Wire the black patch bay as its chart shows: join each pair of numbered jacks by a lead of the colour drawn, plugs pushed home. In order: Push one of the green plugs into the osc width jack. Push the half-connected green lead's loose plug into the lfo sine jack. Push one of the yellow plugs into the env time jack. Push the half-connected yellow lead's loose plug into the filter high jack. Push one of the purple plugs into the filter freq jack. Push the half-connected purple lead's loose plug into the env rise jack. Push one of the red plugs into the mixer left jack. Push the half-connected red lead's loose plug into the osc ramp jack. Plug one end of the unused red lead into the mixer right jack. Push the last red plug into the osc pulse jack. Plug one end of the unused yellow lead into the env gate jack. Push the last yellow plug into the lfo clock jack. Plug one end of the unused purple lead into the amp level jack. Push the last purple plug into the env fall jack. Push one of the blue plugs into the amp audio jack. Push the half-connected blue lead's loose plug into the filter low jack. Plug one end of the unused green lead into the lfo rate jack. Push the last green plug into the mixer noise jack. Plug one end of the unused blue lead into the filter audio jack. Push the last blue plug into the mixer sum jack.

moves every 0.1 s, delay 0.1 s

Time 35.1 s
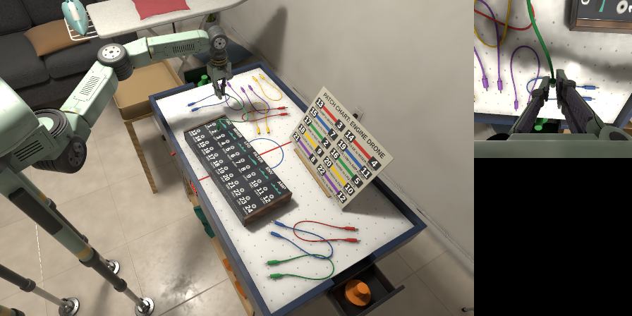C551 R483699500500600500417500444011e399642467

R500506500
hold
hold
hold
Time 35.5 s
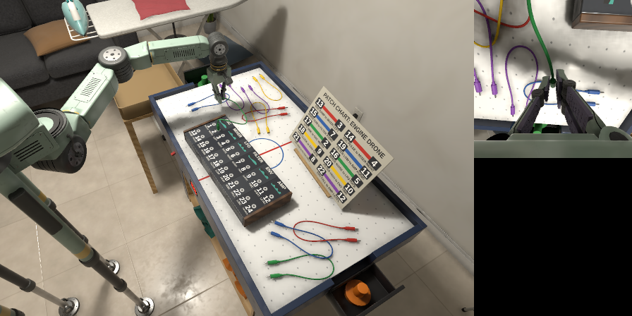C551 R483705500500600500417500444011e398644467

R500502499
R501504498
R502508497
R503510496
R504512495
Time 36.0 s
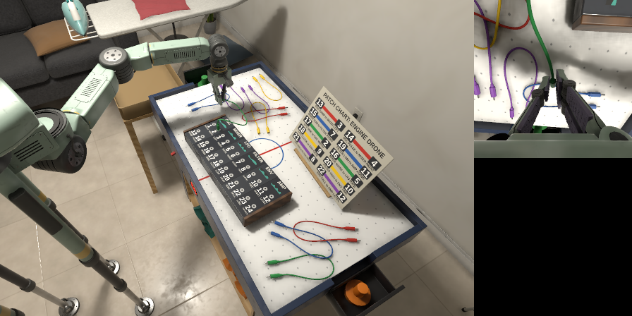C551 R484707499500600500417500444011e398645467

R504510494
R504510493
R504509493
R504511494
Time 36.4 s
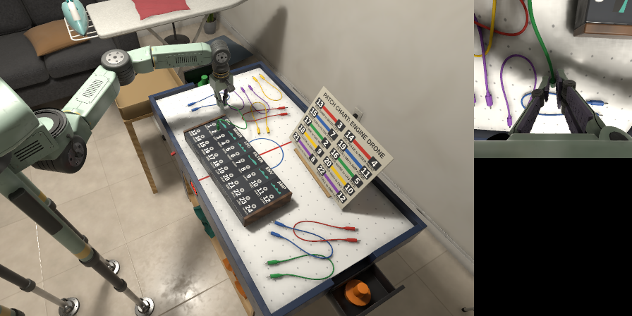C551 R485711497500600500417500444011e399647467

R504511496
R503513496
R502512498499500500515
hold
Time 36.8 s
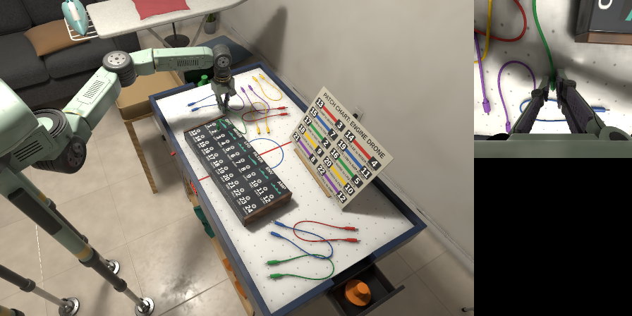C551 R487714494500600501417500444011e400648467

hold
hold
hold
hold
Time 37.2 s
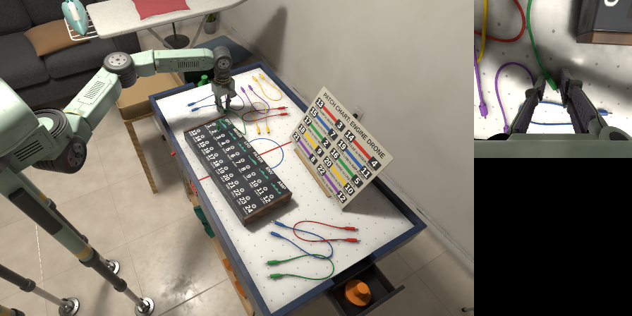C551 R487716495500600500417500444026e400649467

R500499500
R500490500
R500481500
R500473500
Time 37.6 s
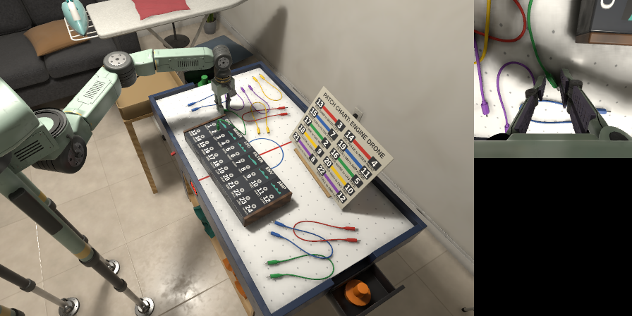C551 R487713495500600500417500444026e400649467

R500473499
R500482500
R500493500
hold
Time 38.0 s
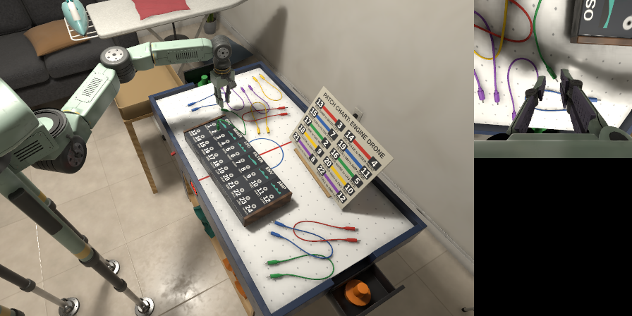C551 R487705494500600500417500444026e400644467

hold
R501497499500495500500
R503494499500489501500
R505492499501482502500
R507494498502476503500
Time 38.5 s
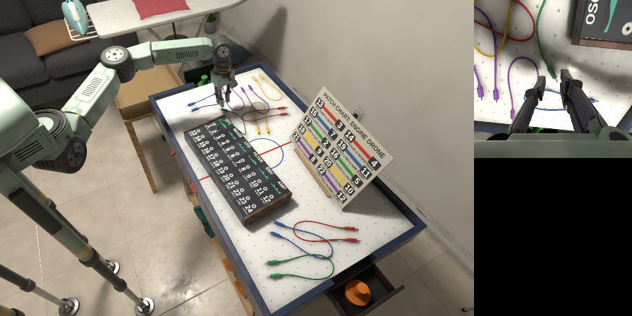C551 R487703494500600500422500438026e401643466

R507500497503473503500
R507504498503475503500
R504506499502482502500
R502506499501489501500
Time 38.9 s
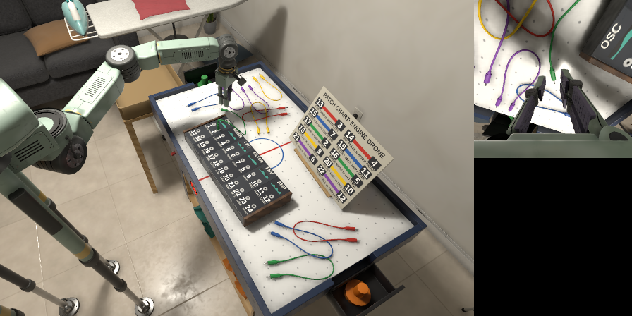C551 R490702493496600502444499417026e407641464

R500505500
hold
hold
hold
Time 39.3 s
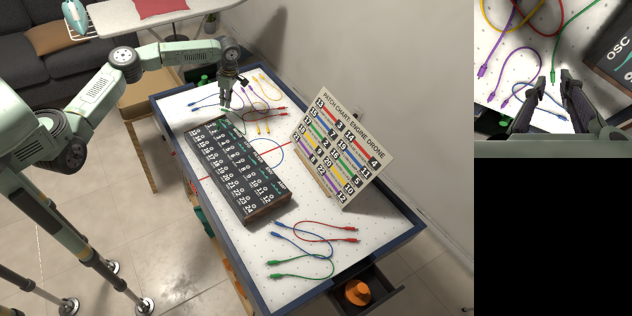C551 R490704493494600503456500410026e408642464

R500507500500499500500
R499515501500498500500
R498522501
R498523501500499500500
R499520501
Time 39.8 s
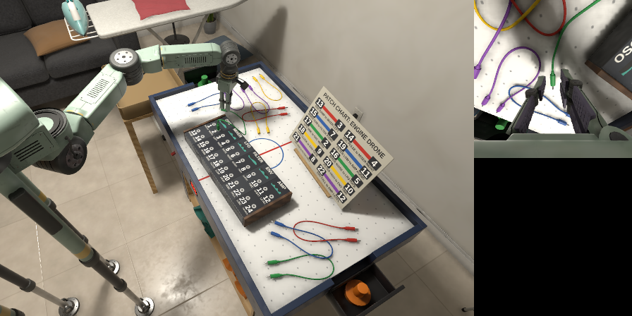C551 R490710493494600503458500409026e408644465

R499514501
R500507500
hold
R500500500
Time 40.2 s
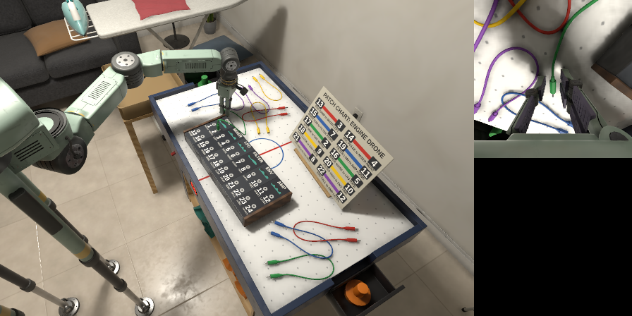C551 R490716494493600503459500409026e408647465

R500500500500500500481
hold
hold
hold
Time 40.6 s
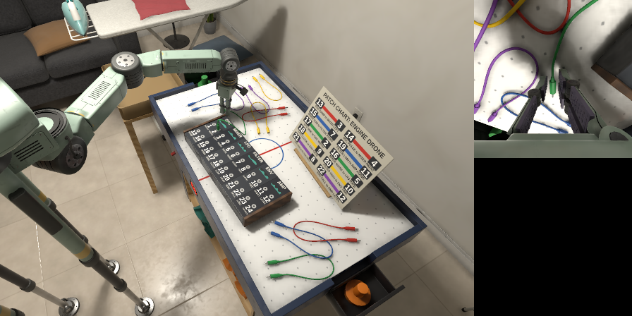C551 R490716494494600503459500409016e408648465

hold
hold
hold
hold
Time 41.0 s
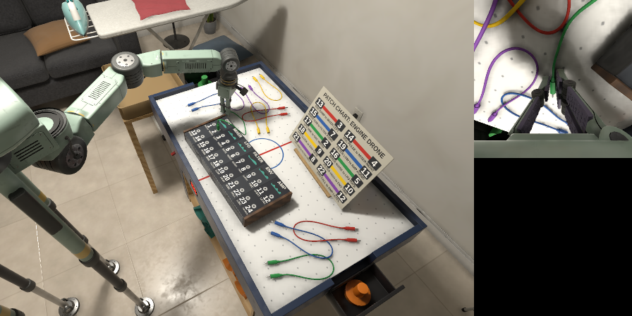C551 R490716494494600503459500409011e408648465

R500491500
R500481500500500499500
R499465501498500497500
R499452501496500494500
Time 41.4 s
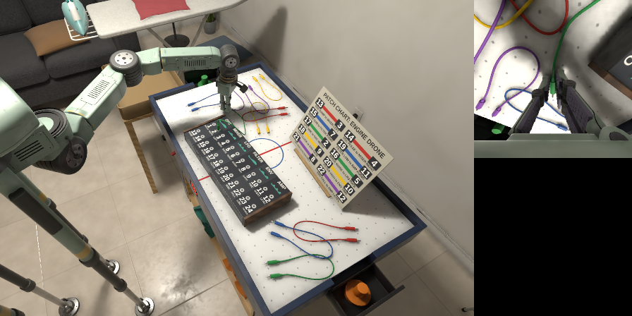C551 R490711494495600503459500409011e407646465

R499439501494501491500
R499431500493502488500
R498426501491502485500
R497429500490501483500
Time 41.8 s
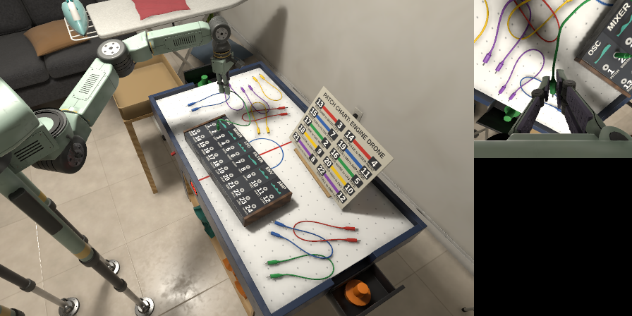C551 R489685494509599494457499410011e401637465

R497435494490501483500
R498448485491502485500
R498463470493502487500
R498479456494502490500
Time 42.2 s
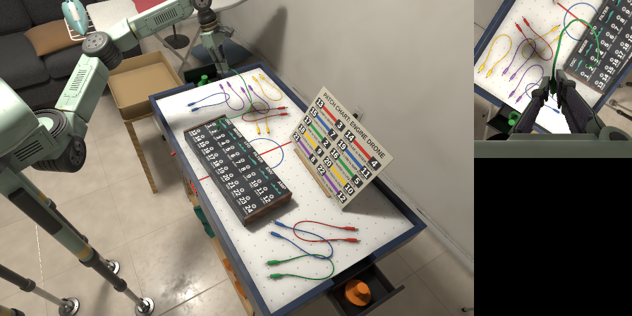C551 R488660490531593482455498411011e392631466

R498491442495502491500
R498497432495502492500
R497501428495502493500
R497501426495502493500
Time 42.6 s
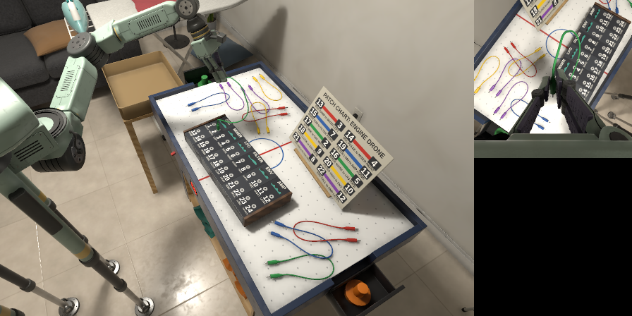C551 R487656465542588476453499412011e379632468

R497501426496502492500
R497503427496502492500
R498509433495502493500
R499518442495502493500
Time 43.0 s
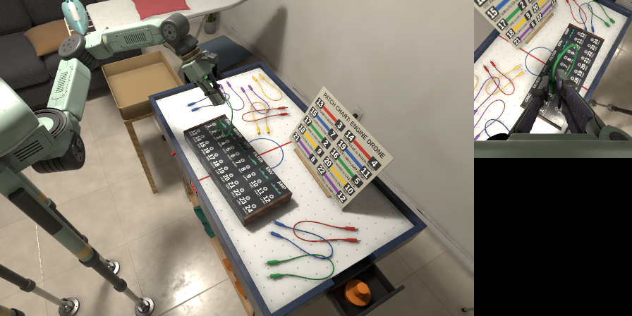C551 R486656436551581471450500413011e371634468

R501534458495502492500
R502548470495501492500
R503559484495501493500
R503562493496500494500
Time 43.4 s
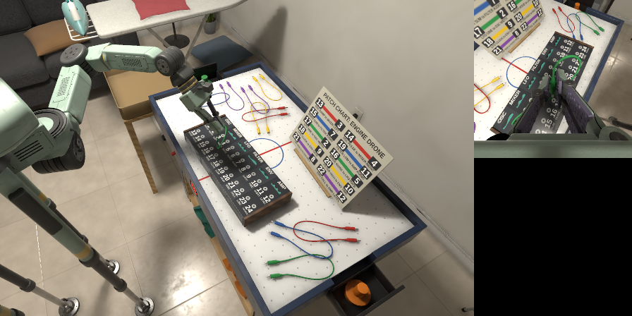C551 R487671420558573465449500414011e368643469

R503558497497500495500
R502545498499500497500
R501530499500500499500
R500518499
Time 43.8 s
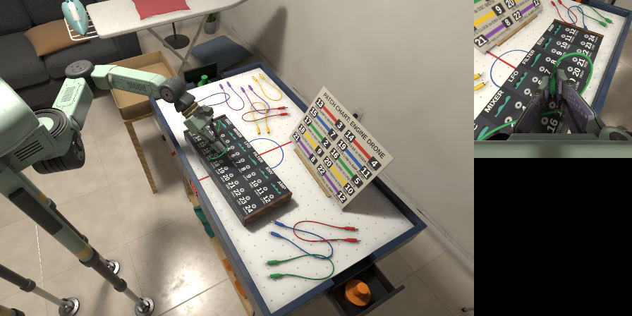C551 R488693418563568462449500414011e364659470

R500508499500500500500
hold
hold
hold
R500504501
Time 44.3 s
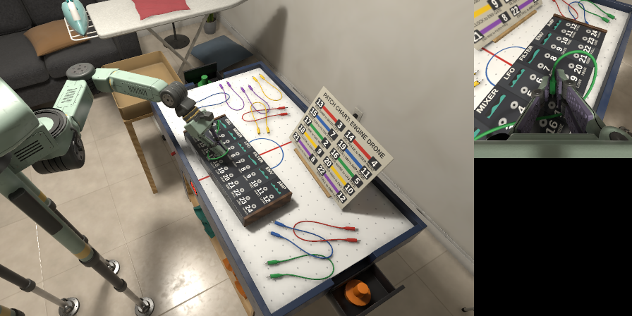C551 R488696418563568462449500414011e364661470

R499508503
R495506505
R492502506
R493502504
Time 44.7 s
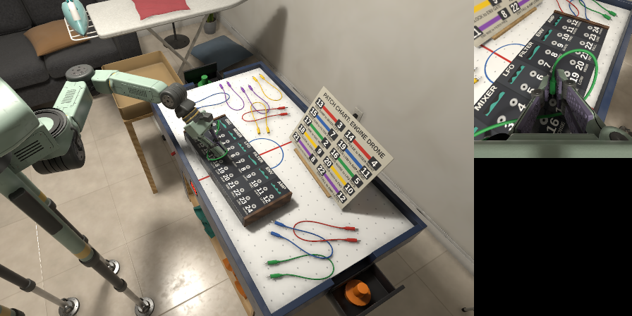C551 R487698419563568462449500414011e362663469

R497505502
R498505502
R496506503500500502500
R497505503502500505500
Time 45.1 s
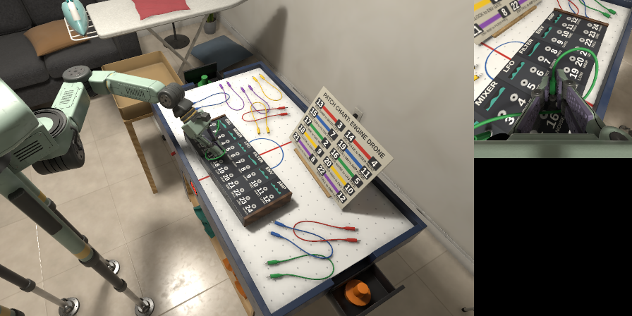C551 R485699420563568462449500414011e360663469

R497504503505500509500
R496503503508500512500
R495502504508500512500
R495502504507500512504
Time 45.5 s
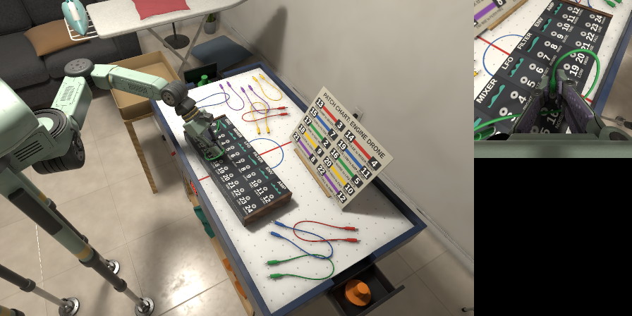C551 R484698421555576467448500415011e364657470

R497502503507499512500
R497502503508499512500
R497501503508500512500
R497501503507500512500
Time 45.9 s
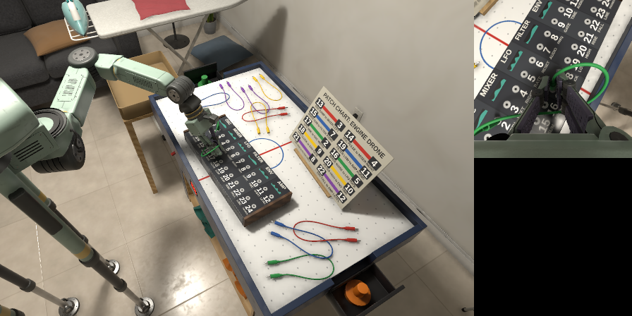C551 R484698421545585473449500414011e372646470

R497501502507500511500
R497501502505500507500
hold
hold
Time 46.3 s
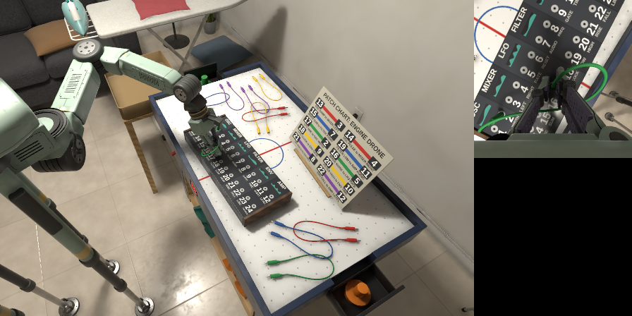C551 R483698422533592480448500414011e379639469

R499503501500499502490
R499505500
R499508500501500501500
R499509500
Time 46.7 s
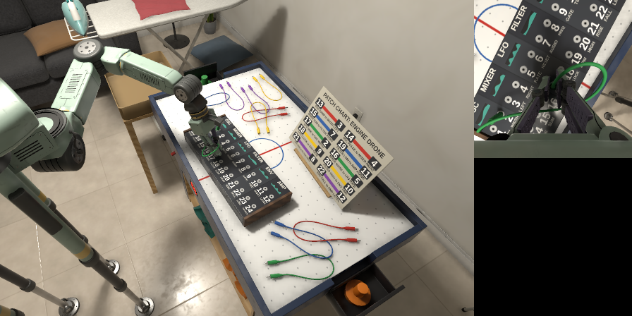C551 R483699422533592480449500414011e380639469

R499510501
R499512501
R499513501
R499513501
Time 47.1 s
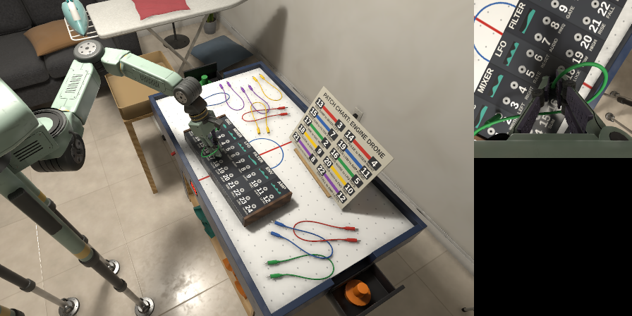C551 R483701422533592481448501414010e380639469

hold
hold
R500507501
R500502500500500502510
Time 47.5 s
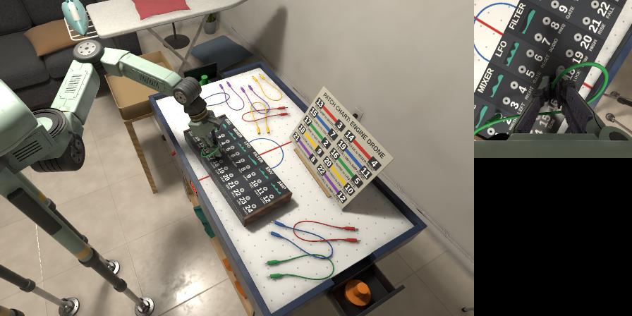C551 R483701422534592480448501414010e380640469

R500500500
hold
R500498500
hold
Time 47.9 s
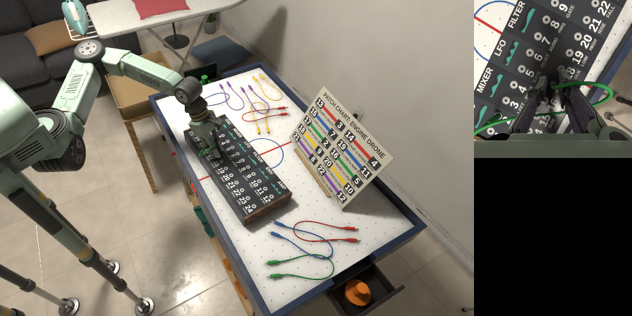C551 R483701422532593480448500414021e380639469

hold
hold
R493496504501500502500
R487492508502500503500
R480486512505500507500
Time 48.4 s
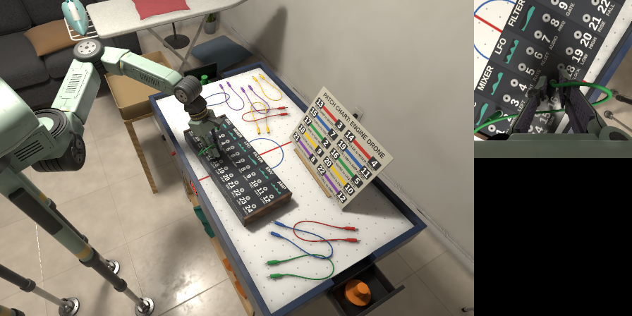C551 R481700423531593481448500414021e380639469

R478483513506500510500
R484481510505500509500
R492482505
R497489502501500502500
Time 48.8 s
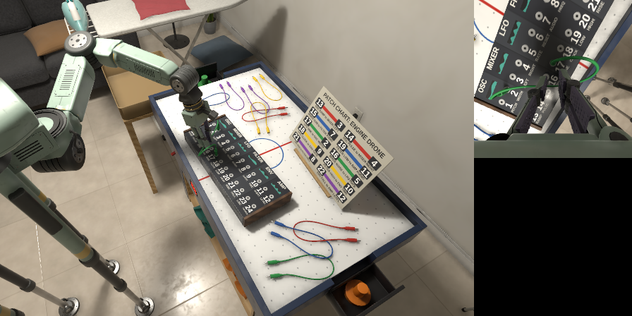C551 R474693427520597488449500414021e377631467

hold
R500500500
hold
R500499500
R500493500
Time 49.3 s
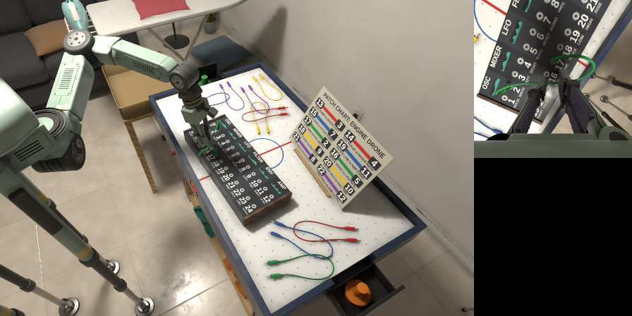C551 R474691427520597488449500414021e377629467

R501483500500500501500
R501468499501500502500
R501455499e505488496
R501443499502500502500e510492497
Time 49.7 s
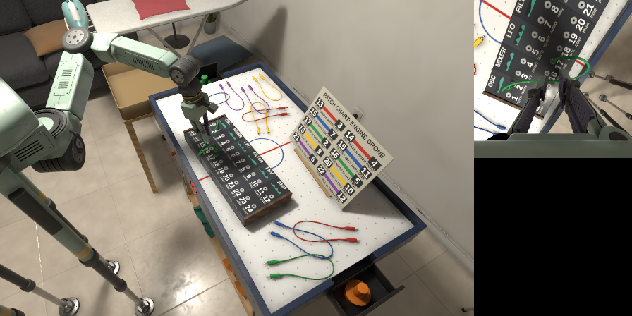C551 R474684427518598489449500414021e378626466

R501436500502500503500e517496498
R500439500e517490495
R500449499501500502500
R500462500501500502500
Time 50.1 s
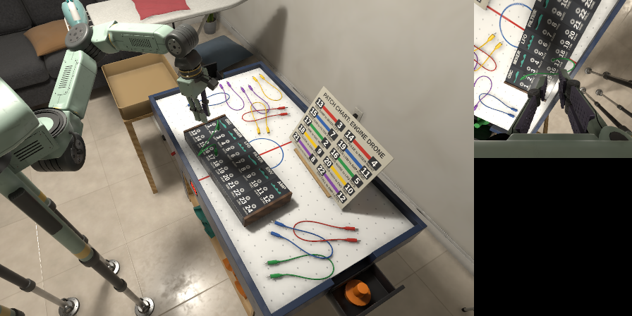C551 R474659427516598491449500414021e383622464

R501475500
R501489500
R500496500
hold
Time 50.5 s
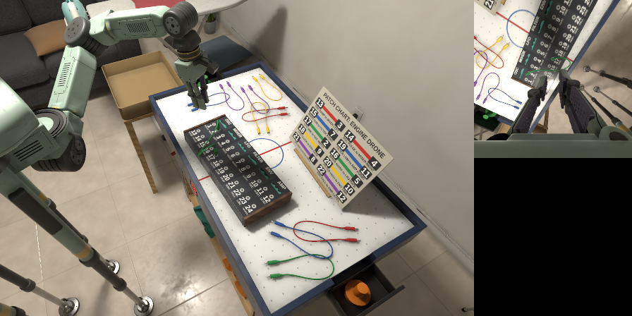C551 R474647427514599491448500414021e385617462

hold
hold
B503504500
B509512500
B516521500
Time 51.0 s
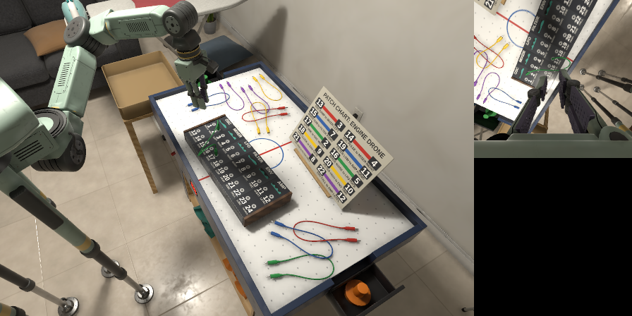C551 R474647427514599492449500414021e385616462

R500501502 B522529500
B526534500
B528537500
B529538500
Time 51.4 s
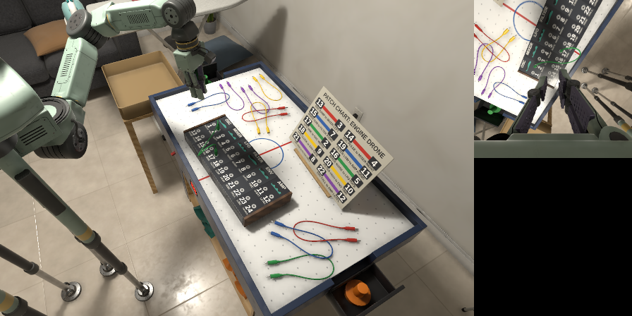C551 R472647439514599492449500414021e382616475

B528537500
B525534500
B522530500
B516522500
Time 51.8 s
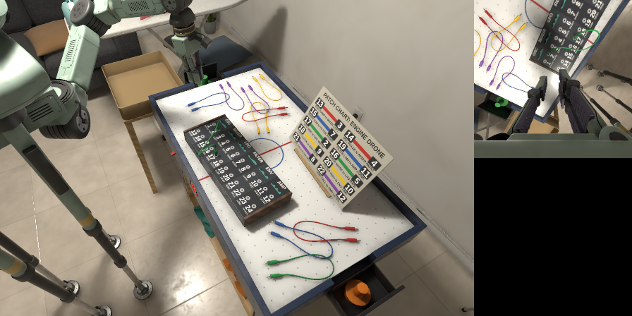C551 R467647460514599491449500414021e378617494

B510513500
B504505500
hold
hold
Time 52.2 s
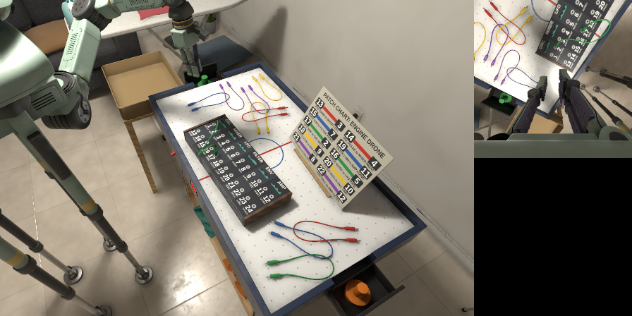C551 R465647468514599491449500414021e376617502

hold
hold
R506501500499495501505
R514502500499488502500
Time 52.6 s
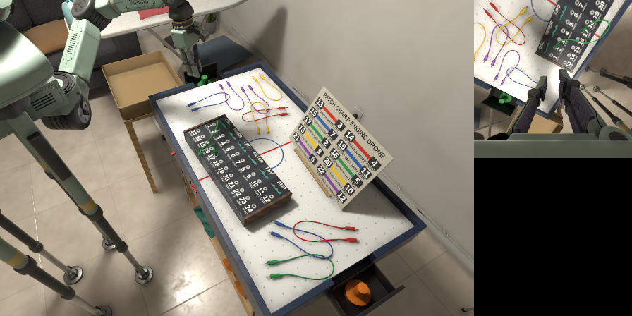C551 R465647467514599491449500414021e376617502

R525503499498477503500e526500496
R536505499497467504500e536500493
R546507499497458505500e547502489
R552508498497452506500e551498482
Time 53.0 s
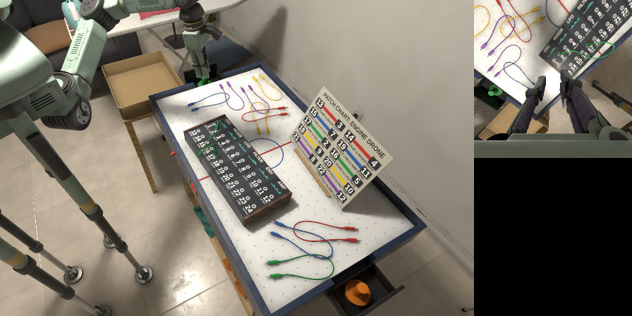C551 R475649467512599492477495403026e386616500

R555508497497449506500e554501478
R555508498498448505500e554503475
R554508498499448505500e552502470
R554508498500448504500e550501465
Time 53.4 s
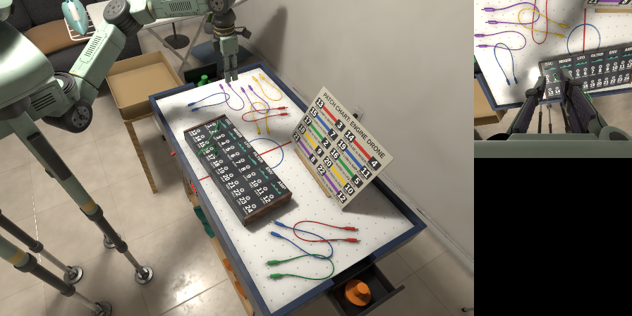C551 R497652467507600494546492412026e409616492

R552510498501450504500
R549515498501452503500
R542527499501458502500
R534539500501466501500
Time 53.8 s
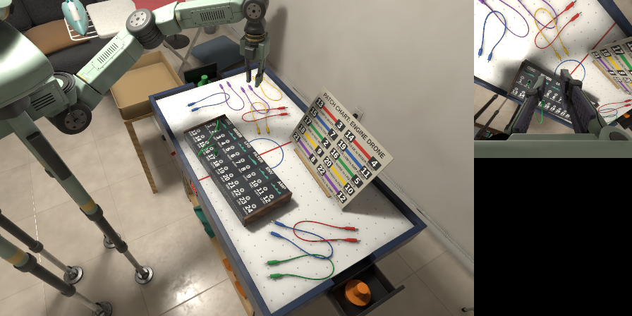C551 R518657466502600498593497464026e430618476

R524553502501475501500
R517564503501482500500
R512569504501487500500
R510567503501490500500
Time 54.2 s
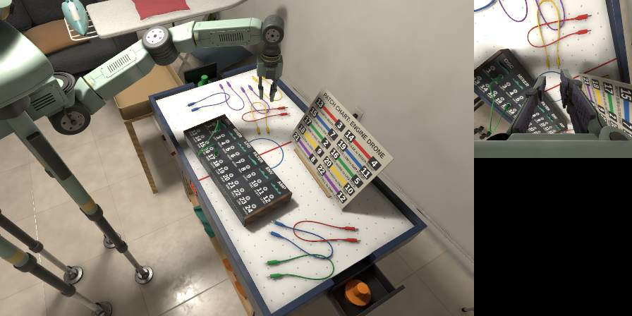C551 R529677466500600499600500502026e439629469

R508555502501493500500
R506545501500495499500
R504529502500497499500
R502517501
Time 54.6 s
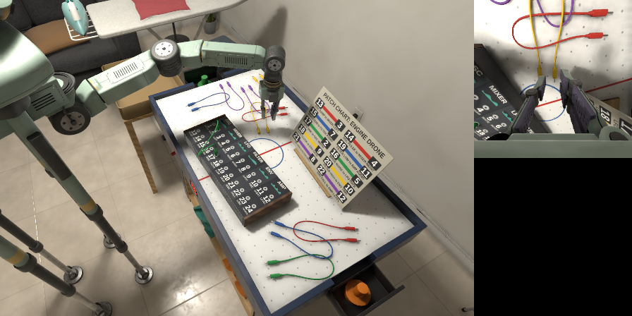C551 R532700467500600500599500514026e442640470

R501507500
hold
hold
hold
